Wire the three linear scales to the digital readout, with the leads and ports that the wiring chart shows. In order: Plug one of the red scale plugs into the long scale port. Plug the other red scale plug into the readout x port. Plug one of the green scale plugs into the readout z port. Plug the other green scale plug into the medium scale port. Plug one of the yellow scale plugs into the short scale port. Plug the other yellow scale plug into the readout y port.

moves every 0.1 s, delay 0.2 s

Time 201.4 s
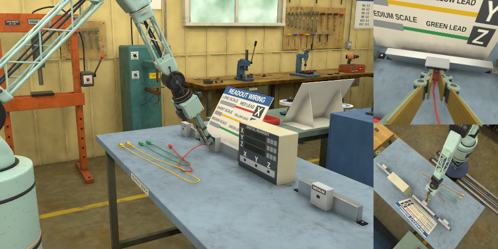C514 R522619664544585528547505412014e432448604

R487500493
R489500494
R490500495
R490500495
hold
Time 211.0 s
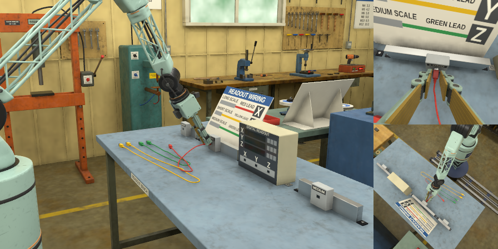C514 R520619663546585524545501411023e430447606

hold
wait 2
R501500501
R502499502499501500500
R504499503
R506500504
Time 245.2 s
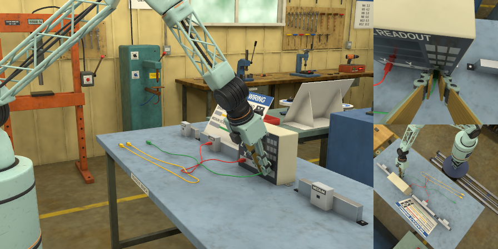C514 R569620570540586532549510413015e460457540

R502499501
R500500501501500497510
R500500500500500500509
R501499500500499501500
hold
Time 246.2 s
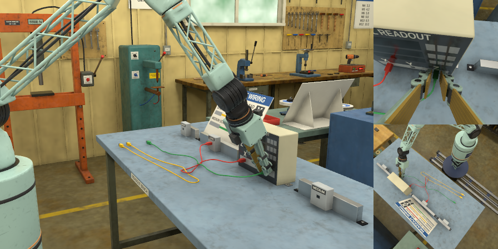C514 R569619569541585534549510413024e459456539

R472478514498495499500
R463478525497489498500
R456482535496483498500
R454485542495479497500
R452490546495477497500
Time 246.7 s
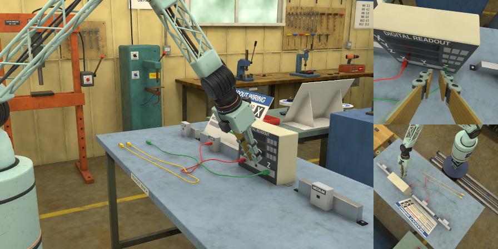C514 R558608574541584535555507417020e449445542

R452493548495477496500
R453495548496477496500
R453497550497478496500
R454498550498479497500
R453499551498480497500
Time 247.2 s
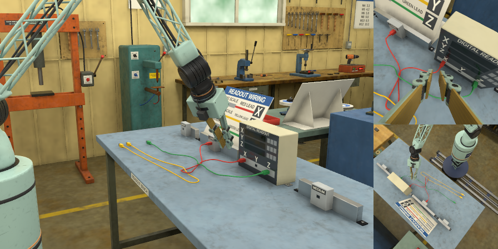C514 R534602596535585540581494442020e437435552

R454500550498480496500
R454500550499480496500
R455502551500480496500
R455503552500481496500
R455503551501481496500
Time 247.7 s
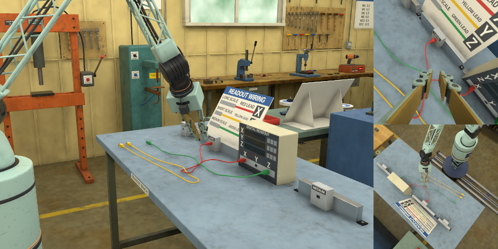C514 R513601618529584546594484470020e428430564

R455504551501481496500
R457505551501480495500
R455506552502479495500
R456506551503479495500
R457507550503479495500
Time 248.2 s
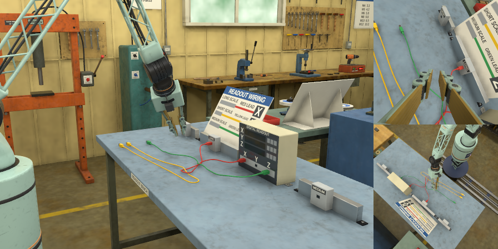C514 R490603644520583552597475501020e421429578

R456509551503478495500
R456511551504477495500
R457512551504478495500
R459514549504481496500
R464516543504486498500
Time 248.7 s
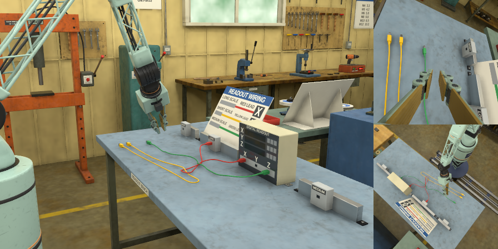C514 R465607672508580560585464538020e418432594

R472517534503492499500
R482515522503496500500
R490513513
R497509505
hold
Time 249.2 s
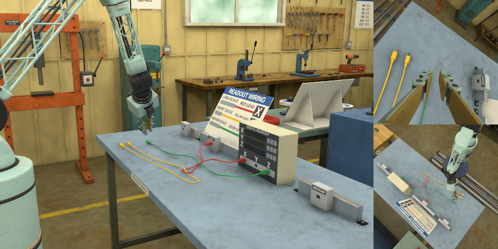C514 R449614691499578563574458553020e416439609

hold
hold
R500509500
R500519500
R501523500
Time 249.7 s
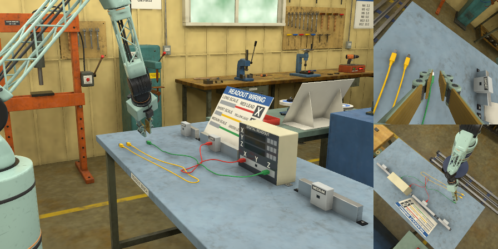C514 R448616693498577564574458553020e418441611

R500519499
R500513499
R500510500
R502505502
R505501504
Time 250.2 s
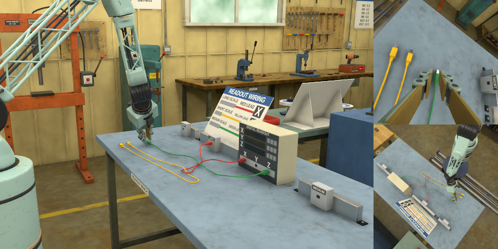C514 R448625692498576564574458553020e423448615

R507502505
R507503505499500500497
R504503503
R502502502499500501500
R501501501497500505500
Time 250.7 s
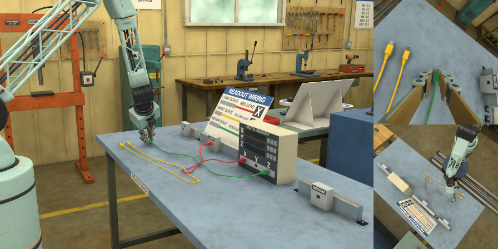C514 R450627694498577564574458553020e424450616

R502501502494500509500
R503499503492500511500
R504498503492500511500
R505500503492500511500
R504500502492500511500
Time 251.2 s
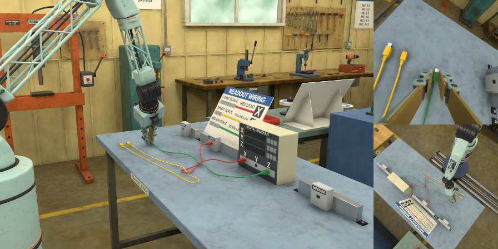C514 R451627695490580559577469555017e425450616

R505501502491500512500
R505502501490500514500
R506504499492500511500
R505504496
R502502496
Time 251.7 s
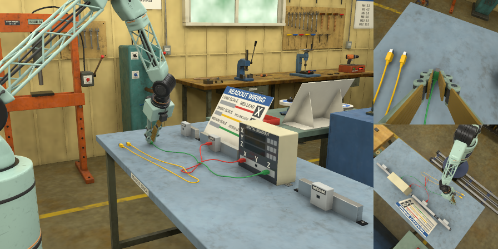C514 R453627696475584548581491558017e429455617

hold
hold
hold
hold
R500500500500500500483
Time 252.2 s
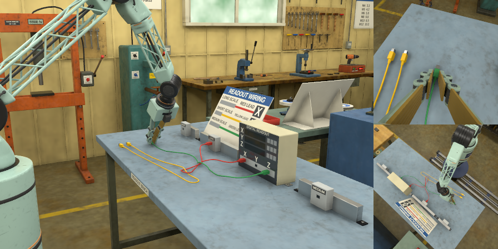C514 R455628695469585543581500558017e432458618

hold
hold
hold
hold
hold
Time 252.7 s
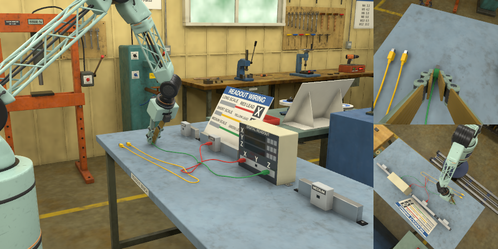C514 R455628695469585543581500558015e432457618

R503490496
R507479490500501500500
R515471476500503500500
R521473464500506501500
R528476453500511502500
R532479448499516501500
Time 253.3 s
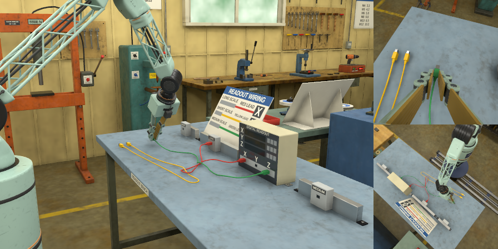C514 R458621691471585544583499556015e430452612

R534484445499518501500
R535486445499519500500
R536489444498518500500
R536490443498518500500
R536493443498517500500
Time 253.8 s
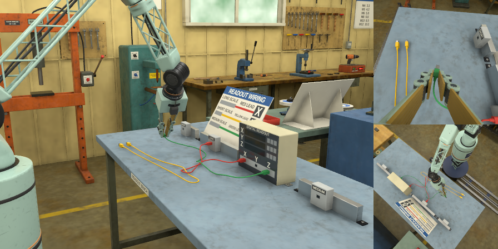C514 R475611665482584552595500532015e432441590

R536493444498516500500
R536494444498516500500
R536496444498516500500
R537497443498516499500
R537497443498515499500
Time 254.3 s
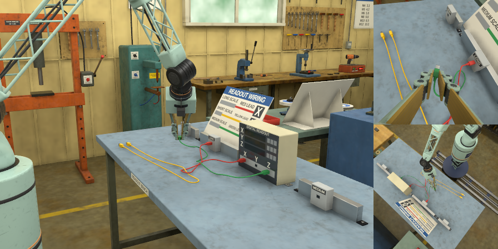C514 R491607639496584554600501506015e434436570

R537497444498515499500
R537498444499515500500
R538499444499515500500
R538499443498515499500
R538500443498516499500
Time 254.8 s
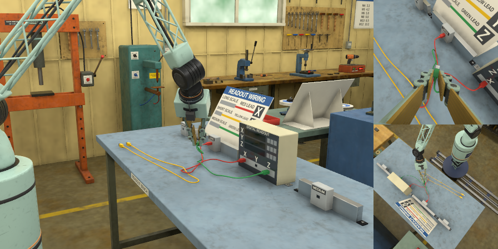C514 R512605607511584553597502476015e437435553

R538500444498516499500
R539502444498516499500
R538502445499516499500
R538502444499516499500
R539503444499516499500
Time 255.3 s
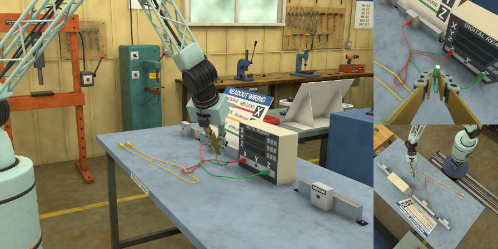C514 R531605578524585548588502452015e441438538

R540504445498517499500
R540505445498518499500
R540506446498517498500
R540506445498516498500
R541508446499514498500
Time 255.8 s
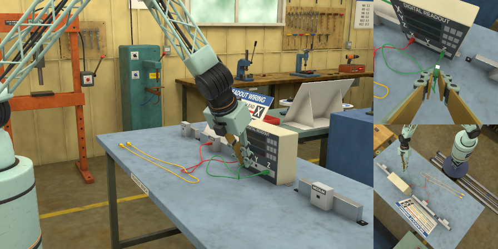C514 R551606550535585539571503430015e447443525

R542509447499511498500
R543512448499507498500
R543515452498505498500
R539517460
R533518471
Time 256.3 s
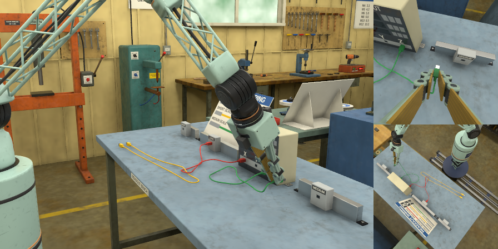C514 R571610522542585531556503417015e455454513

R524517485
R516514496
R512507502
R509503504
R507502505
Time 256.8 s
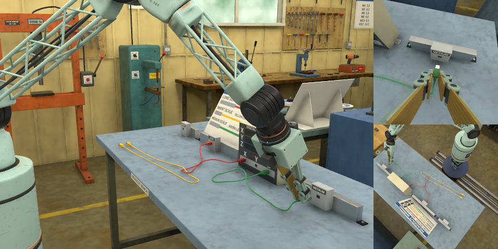C514 R585619509543585530554502416015e464467505

R505500504
hold
R501500500
hold
hold
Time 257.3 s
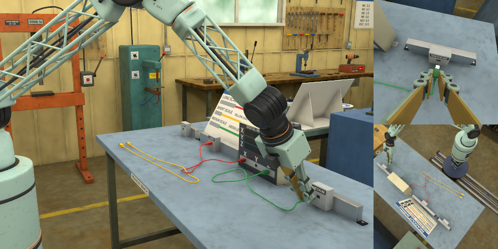C514 R588619511544585529553501416015e465469507

hold
R502500502
R504500504501500500500
R505500504
R505500503500501500500
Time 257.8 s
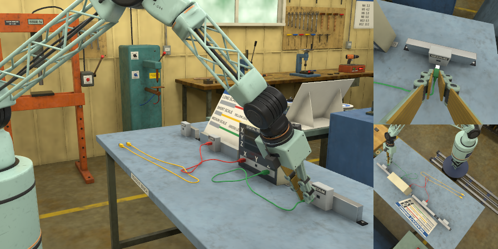C514 R589619511544585529554501416015e466469506

R505500503
R505500503
R506500503
R506500503
R506501503
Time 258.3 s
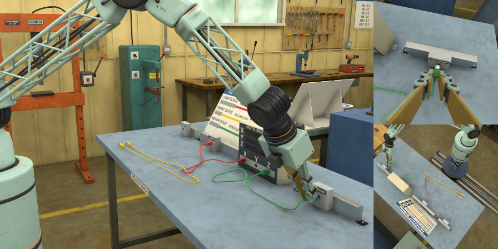C514 R592620513544585529553501415015e467470508

R505500503
R506500503
R506500503
R506501503
R507501504
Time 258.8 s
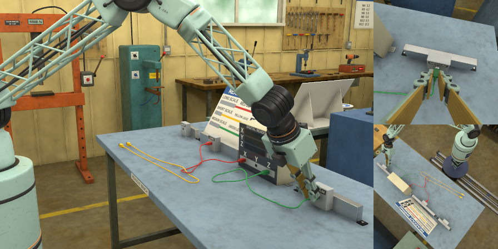C514 R594619514544585529553501415015e468472509

R508501505
R509500505
R506501504
hold
R504502503
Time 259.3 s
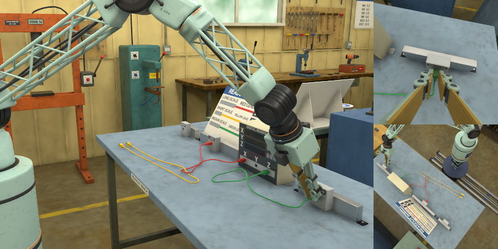C514 R595619514543586528553501415014e469473509

R503501502
hold
hold
R501501502
R500501501500499500510
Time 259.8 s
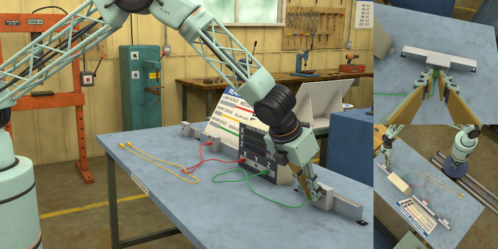C514 R595619514544585528552501415014e469473509

R500501502500499500509
R500501502
R500500501
R500498499
R497493498
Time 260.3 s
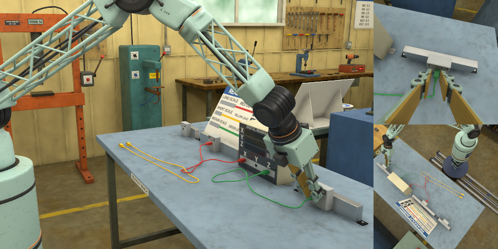C514 R595620515544585529553501415024e469473509

R494488498500500500496
R488482500
R482480504
R471479515500497500500
R461480525499493500500
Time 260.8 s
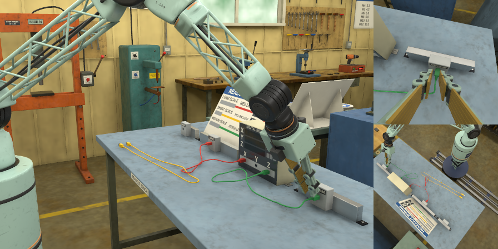C514 R592614514545585529553501415020e466469509

R454484535497489500500
R451486541497486499500
R449490545497483499500
R449492545497482499500
R450494546497482500500
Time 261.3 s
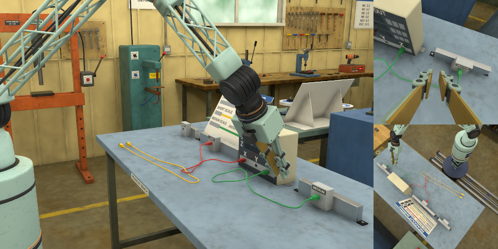C514 R571605529544584532565495424020e454452515

R450495547498483500500
R451496548499483499500
R451497548499484499500
R451498548499484499500
R451498548499485499500
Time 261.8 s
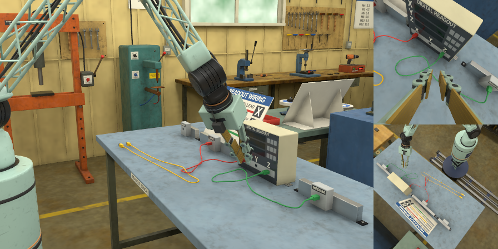C514 R545602552538584539583487446020e442439526

R451499548499485499500
R451500549499485499500
R451500549500485499500
R452501549500486499500
R452501549500486499500
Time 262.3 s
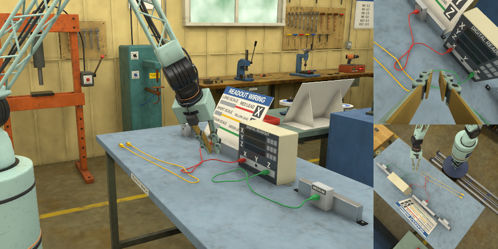C514 R520601576533584544593481467020e432430537

R451501549500486499500
R452502548501485498500
R452502549501485498500
R453503549501486498500
R452503550501486498500
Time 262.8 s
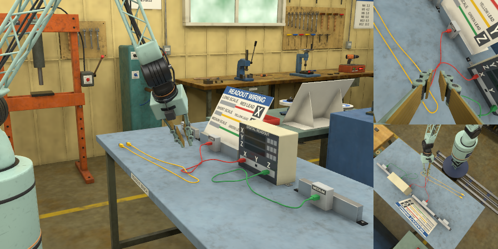C514 R495602600527583549596475489020e424425550

R452503549501486498500
R452504549502486498500
R452504549502485498500
R453505549502485498500
R453505549502484498500
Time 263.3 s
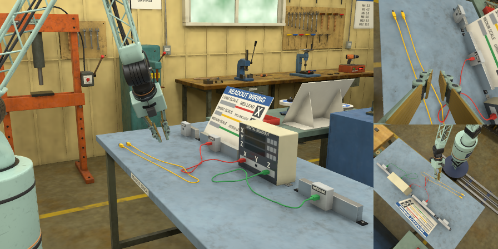C514 R471603624520582554595470511020e417423564

R452506549502484498500
R452507549503484497500
R453507549503483497500
R453508549503483498500
R453509549503484498500
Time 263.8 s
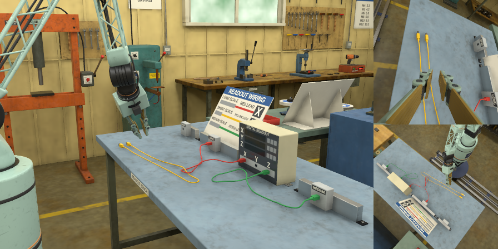C514 R449606646511581558588465532020e411424581

R453511549504486498500
R454512548504487498500
R460513541503491500500
R468514534502495500500
R480513522
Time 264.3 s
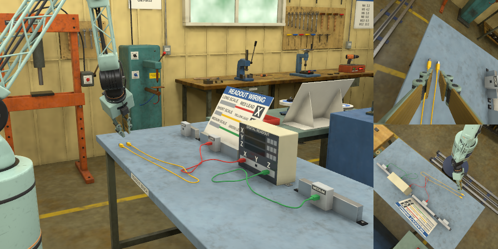C514 R423611673500579561574459553020e405428601

R488512513
R496508505
R498503502501499501500
hold
hold
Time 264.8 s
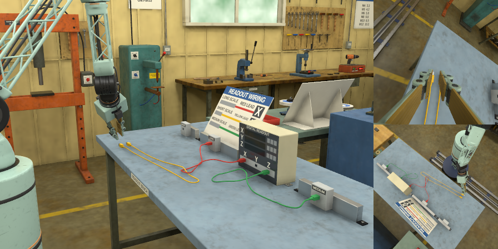C514 R415616681499578562573458554020e403434613

R500510500
R500520500501500500500
R500524501
R499519500
R499513500
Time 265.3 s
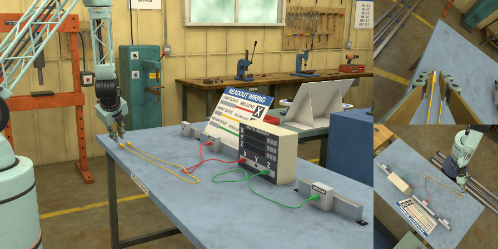C514 R415622681498578563573458554020e406437616

R501510500
R503505502
R505501503
R506503505
R506504504500500500497
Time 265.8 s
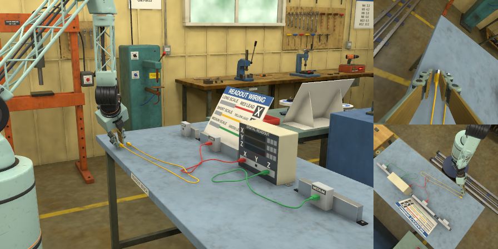C514 R416626681498577564573457554020e411443621

R505503503
R503502502499500502500
R502500502496500505500
R503499503493500509500
R503499502491500511500
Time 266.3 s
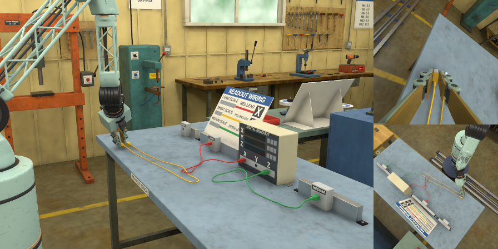C514 R418627683496578563573459555017e412444621

R504499502491500512500
R505499502492500511500
R505500502492500511500
R504501502492500511500
R504502501492500511500
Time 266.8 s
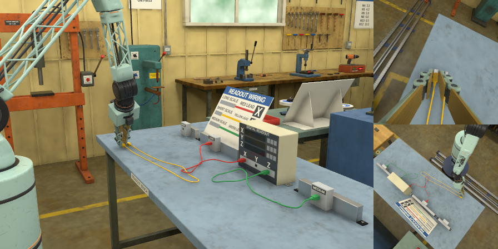C514 R420627684482584552579481558017e413442618

R505502499493500510500
R505503497495500506500
R504503496
hold
hold
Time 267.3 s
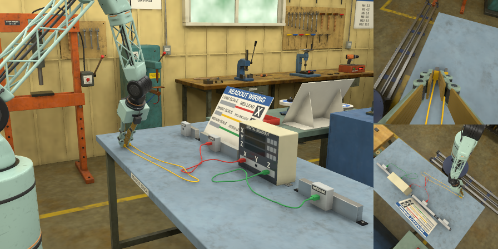C514 R422628684469585542580500560017e417446618

hold
R499500500500500500483
hold
hold
hold
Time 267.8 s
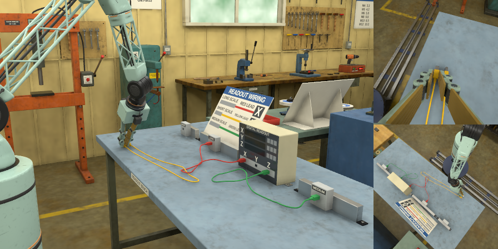C514 R422628684469585542580500560017e418446618

hold
hold
R502489502501500499500
R505478504503502498500
R509472507505509497500
R512476511507516497500
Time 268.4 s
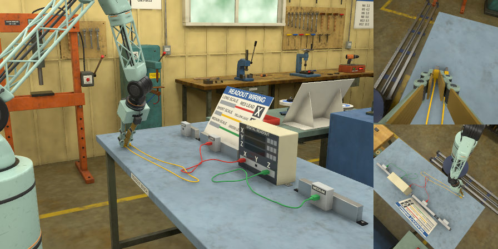C514 R422628684469585542580500560015e417445618

R513482512508519497500
R512486510507519497500
R512490509505519496500
R513492509503518495500
R513493510502517494500
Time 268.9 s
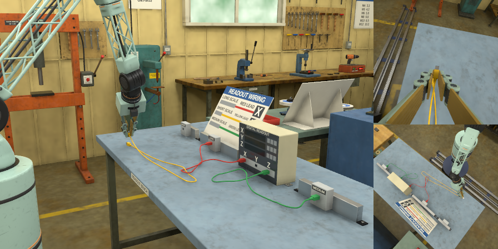C514 R428616689485581556592491538015e410437612

R513493510501516494500
R514493511501516494500
R514494511500516494500
R515496512499516494500
R515495512499516494500
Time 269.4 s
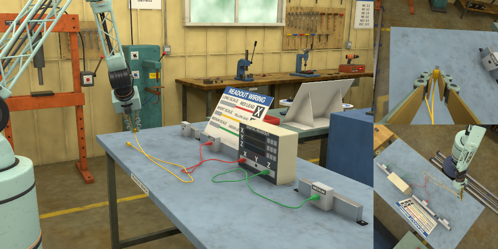C514 R434612694508579560598483509015e402433614

R516496512499517495500
R516496512499517496500
R516497513499516497500
R516498513499516497500
R517498513499517498500
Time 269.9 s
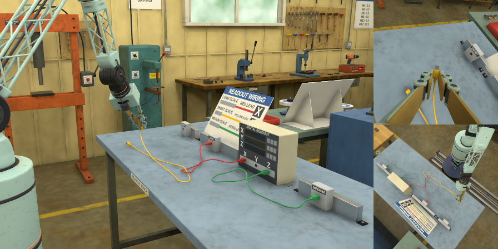C514 R442610700529579554596476483015e393433620

R517499514499517500500
R516500514500517501500
R516501513501517502500
R516501513502517503500
R517501513502517505500
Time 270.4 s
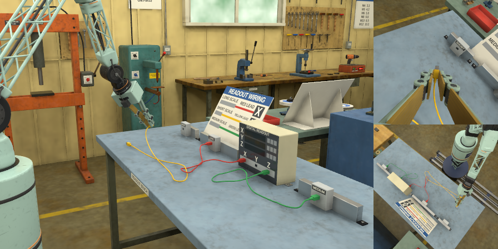C514 R451609706543580543587477457015e388435626

R517502513503517506500
R516502513504516506500
R516502513506516507500
R516503513506516508500
R521506516507516509500
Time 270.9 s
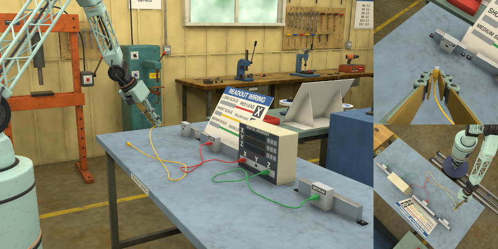C514 R459610713546583532572486432015e389440632

R526508520508516509500
R530512522508513507500
R531515522506508503500
R528514519
R520512513502501498500
